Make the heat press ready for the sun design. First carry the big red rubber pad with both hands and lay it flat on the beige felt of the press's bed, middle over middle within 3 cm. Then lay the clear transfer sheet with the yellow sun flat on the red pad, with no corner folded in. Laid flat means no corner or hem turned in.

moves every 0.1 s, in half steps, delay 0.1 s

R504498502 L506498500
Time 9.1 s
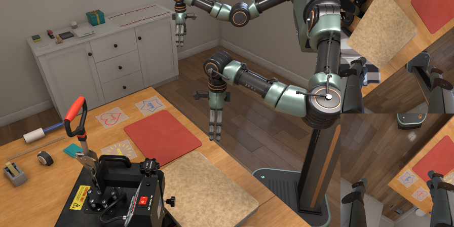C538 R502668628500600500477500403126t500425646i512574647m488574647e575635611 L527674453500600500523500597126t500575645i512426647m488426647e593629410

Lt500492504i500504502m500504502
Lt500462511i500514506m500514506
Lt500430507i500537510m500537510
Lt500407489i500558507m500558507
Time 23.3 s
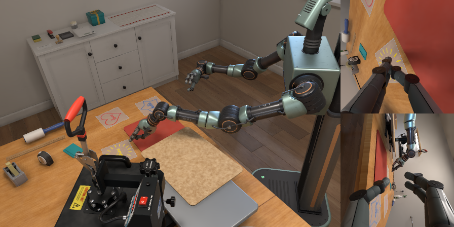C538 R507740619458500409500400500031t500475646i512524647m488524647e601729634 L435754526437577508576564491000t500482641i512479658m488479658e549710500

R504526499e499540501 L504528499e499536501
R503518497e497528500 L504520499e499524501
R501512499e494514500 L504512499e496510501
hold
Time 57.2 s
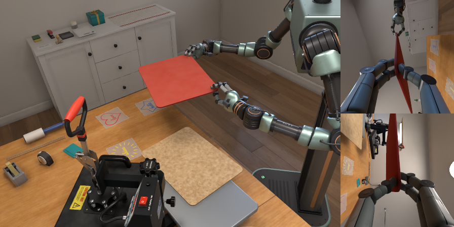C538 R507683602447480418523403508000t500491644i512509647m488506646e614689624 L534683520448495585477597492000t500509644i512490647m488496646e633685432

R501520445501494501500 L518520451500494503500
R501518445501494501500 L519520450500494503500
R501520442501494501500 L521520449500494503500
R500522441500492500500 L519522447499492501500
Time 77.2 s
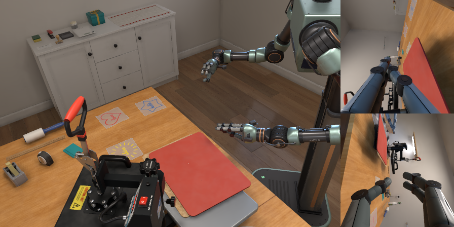C538 R529709593458500409499400500024t500479645i512520647m488520646e628695621 L538717490409514539512599494000t500481644i512477658m488477658e659677440

L501500501
L493502507499500496500t500481483
L481506515495500488500t500479481m500507499
L474508521494502484500t500479480m500506499
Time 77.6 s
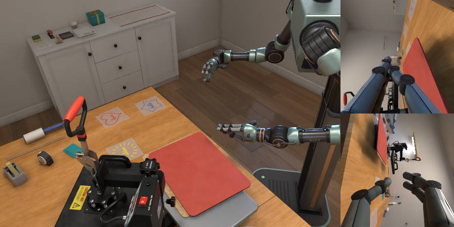C538 R529709593458500409500400500024t500479645i512520647m488520646e628695621 L538718490409515539513599493000t500482644i512479658m488478658e659678440

L471510524492502483500t500483484i500509499
L472510523491502481500t500480482i500508499
L475508520491502484500t500482484
L484504515493502487500t500481482m500504500
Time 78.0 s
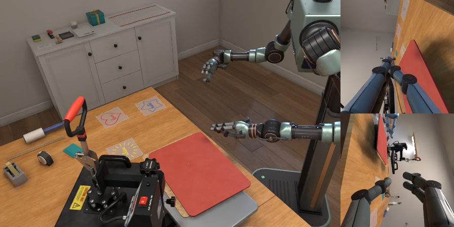C538 R529709593458500409500400500024t500479645i512520647m488520646e628695621 L532720495412528538525596488000t500483643i512480658m488479657e655683445

L494500508t500482483i500507499
L500498503t500481482
Lt500480481
Lt500481482i500506499
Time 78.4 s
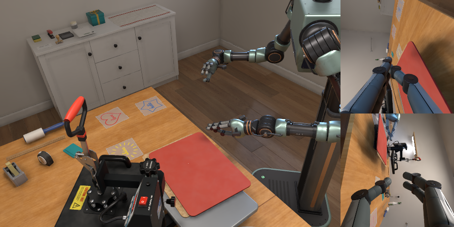C538 R529709593458500409500400500024t500479645i512520647m488520646e628695621 L529721497414534538530594485000t500483643i512480657m488479658e653685447

Lt500480481
Lt500481482
Lt500481481
L500498497
Lm500503500
Lt500482482
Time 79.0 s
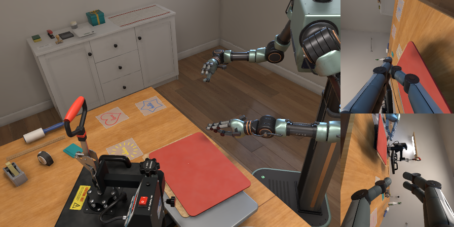C538 R529709593458500409500400500024t500479645i512520647m488520646e628695621 L529721497414534538530594485000t500483642i512480657m488480658e652685447

hold
hold
L485504511495500488500t500483484
L465510524487500477500
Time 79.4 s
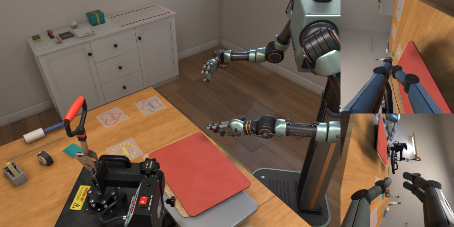C538 R529709593458500409500400500024t500479645i512520647m488520646e628695621 L529722497414535538531594484000t500483641i512481657m488479658e652685446

L445514534482502465500t500480481
L434516541479502457500t500482483
L429516544478504452500t500480481
L427516548477504448500t500483484
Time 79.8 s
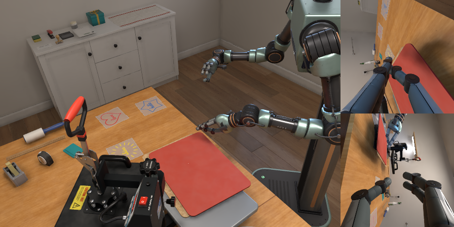C538 R529709593457500409500400500024t500479645i512520647m488520646e628695621 L517725504426559533553581473000t500483641i512481657m488479658e639695458

L428516549476504444500t500482483
L430516551474504442500t500483484
L440516541477506448500t500483484
L458518528482504460500
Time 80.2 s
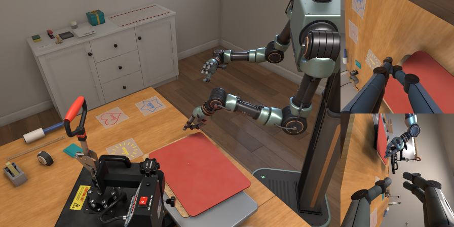C538 R529709593457500409500400500024t500479645i512520647m488520646e628695621 L503730514456587522577549460000t500483641i512481657m488479658e608700481

L478514512488500475500t500481482
L494506503495500488500t500482483
L500498497t500482483
Lt500483484
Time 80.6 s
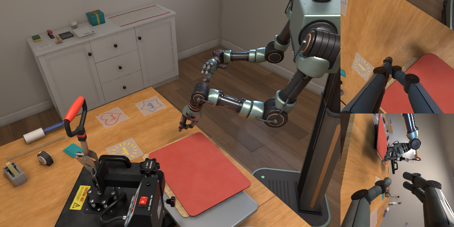C538 R529709593458500409500400500024t500479645i512520647m488520646e628695621 L499733517471594516583533455000t500483641i512481657m488479658e592696490

Lt500482483
hold
L501500499
L504508499
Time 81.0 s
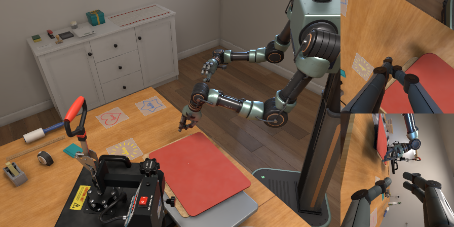C538 R529709593458500409500400500024t500479645i512520647m488520646e628695621 L499733517470594516583534455000t500483641i512481657m488479658e592696489

L510520499t500481482
L513534496t500482484
L513538491t500480481m500503500
L510526475t500483484
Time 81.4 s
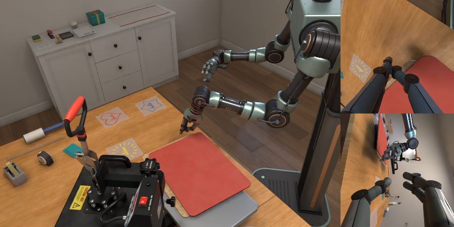C538 R529709593458500409500400500024t500479645i512520647m488520646e628695621 L500738516470594516583534456000t500483641i512481657m488478658e594696489

L505510458t500482483m500504500
L501498448t500483484
L502498443m500505499
L502496443
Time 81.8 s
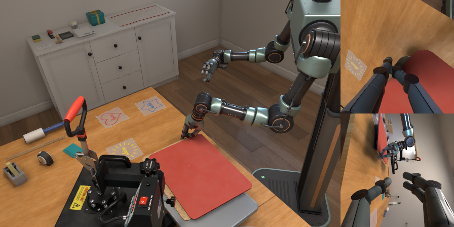C538 R529709593458500409500400500024t500479645i512520647m488520646e628695621 L501740508470594516583534455000t500483641i512481657m488478658e595697482

L502496443m500502500
L501496445m500502500
L502498446
L502498446m500507499
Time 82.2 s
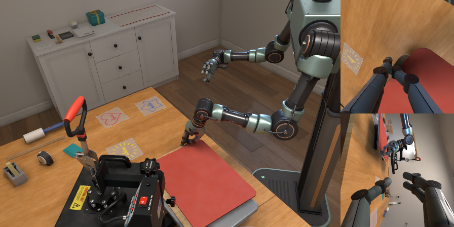C538 R529709593458500409500400500024t500479645i512520647m488520646e628695621 L501740497470594516583534455000t500482641i512481657m488477658e595697471

L504496448t500484486
L502496452t500483485m500506499
L502496458t500485487m500503500
L501498469m500502500
